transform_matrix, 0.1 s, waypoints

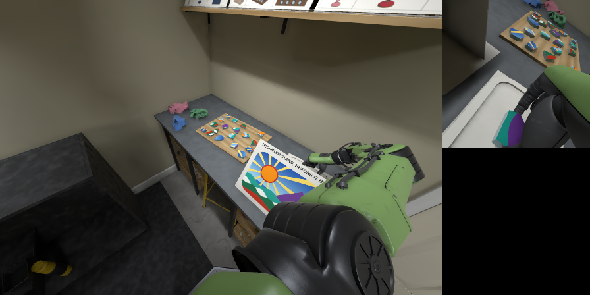R 164 -694 82, 1 8 -100, 99 16 2, 29, tips 15 16 124, 15 76 126, 6 45 63, -10 43 56. Base. Head -40 45. Camera 109 -57 712, 54 -45 -71, -64 -77 0
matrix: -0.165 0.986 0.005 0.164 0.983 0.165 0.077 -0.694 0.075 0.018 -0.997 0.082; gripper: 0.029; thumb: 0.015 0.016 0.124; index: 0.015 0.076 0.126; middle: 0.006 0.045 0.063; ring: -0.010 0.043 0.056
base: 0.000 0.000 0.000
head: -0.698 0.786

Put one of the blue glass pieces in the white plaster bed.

matrix: -0.164 0.986 0.004 0.165 0.984 0.164 0.075 -0.694 0.074 0.016 -0.997 0.082; gripper: 0.014; thumb: 0.016 0.028 0.123; index: 0.016 0.064 0.124; ring: -0.010 0.042 0.057
base: -0.025 0.000 0.001
head: -0.695 0.786
